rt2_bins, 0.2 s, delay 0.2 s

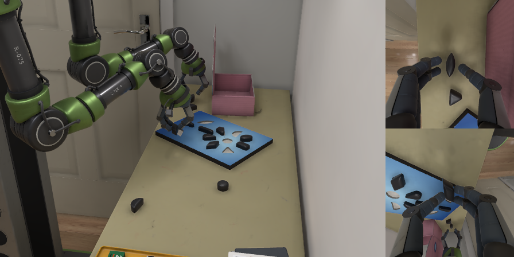R 354 168 880, -8 29 -95, -100 -7 7, 15, tips 0 -17 145, 12 16 146, -12 14 147. L 347 540 844, -9 32 -94, 99 -5 -12, 32, tips 0 26 146, 12 -24 146, -12 -24 146. Base. Camera 599 -1012 1487, -14 88 -46, 99 16 0

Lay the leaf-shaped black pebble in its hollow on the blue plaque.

0 128 142 118 126 130 123 254 128 128 128 128 128 128 128 128 128 128 128 128 128 128 128 190 128 128 128 128 128 128 128 128 128 128 128 128
